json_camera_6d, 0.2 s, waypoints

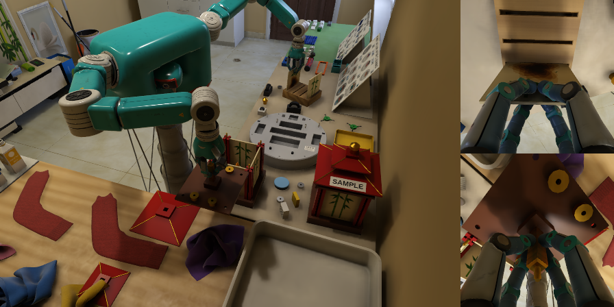R -54 48 853, 3 75 66, -93 -22 29, 7, tips 0 -11 122, 11 0 123, 0 9 123, -10 0 122. L 338 -436 1590, 3 75 67, 5 66 -75, 9, tips 0 10 124, 10 0 123, 0 -12 124, -12 0 123. Base. Camera 872, -2 -75 -66
{"right": {"position": [-0.054, 0.048, 0.853], "rotation": [-0.360, 0.620, -0.697, -0.933, -0.218, 0.288], "gripper": 0.007, "thumb": [0.000, -0.011, 0.122], "index": [0.011, 0.000, 0.123], "middle": [0.000, 0.009, 0.123], "ring": [-0.010, 0.000, 0.122]}, "left": {"position": [0.338, -0.436, 1.590], "rotation": [0.999, -0.051, 0.019, 0.048, 0.664, -0.746], "gripper": 0.009, "thumb": [0.000, 0.010, 0.124], "index": [0.010, 0.000, 0.123], "middle": [0.000, -0.012, 0.124], "ring": [-0.012, 0.000, 0.123]}, "base": [0.000, 0.000, 0.000]}

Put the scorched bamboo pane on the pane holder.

{"right": {"position": [-0.054, 0.047, 0.852], "rotation": [-0.360, 0.620, -0.697, -0.933, -0.218, 0.288], "gripper": 0.000, "thumb": [-0.001, 0.014, 0.103], "index": [-0.024, 0.006, 0.092], "middle": [-0.003, -0.025, 0.093], "ring": [0.023, 0.006, 0.095]}, "left": {"position": [0.340, -0.447, 1.576], "rotation": [0.998, -0.052, 0.019, 0.048, 0.663, -0.747], "gripper": 0.033, "thumb": [0.000, 0.027, 0.123], "index": [0.027, 0.000, 0.122], "middle": [0.000, -0.028, 0.123], "ring": [-0.029, 0.000, 0.123]}, "base": [0.000, 0.000, 0.001]}
